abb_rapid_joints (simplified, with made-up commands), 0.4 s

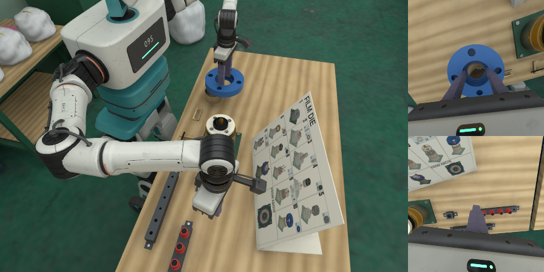R joints 108 48 -102 71 -79 95 -153, 547 -359 187, 0 0 -100, -7 -100 0, 0. L joints 110 54 -106 130 -80 83 -106, 341 200 123, 0 0 -100, 2 -100 0, 61. Torso joints 386. Base. Camera 641 -592 824, -28 54 -79, 90 43 -3
T_ROB_R: MoveAbsJ [107.6,47.7,-101.5,71.3,-79.3,95.2,-153.3], v10, fine, tool0;
T_ROB_R: g_MoveTo 0.0;
T_ROB_L: MoveAbsJ [110.1,53.9,-105.6,129.7,-80.3,83.4,-105.6], v10, fine, tool0;
T_ROB_L: g_MoveTo 61.4;
Set_torso [386.4];
Set_base [0.0,0.0,0.0];

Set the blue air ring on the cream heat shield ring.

T_ROB_R: MoveAbsJ [107.6,47.9,-101.5,71.4,-79.3,95.2,-153.2], v10, fine, tool0;
T_ROB_R: g_MoveTo 0.5;
T_ROB_L: MoveAbsJ [111.4,43.0,-101.3,122.9,-74.8,84.8,-99.7], v200, fine, tool0;
T_ROB_L: g_MoveTo 75.4;
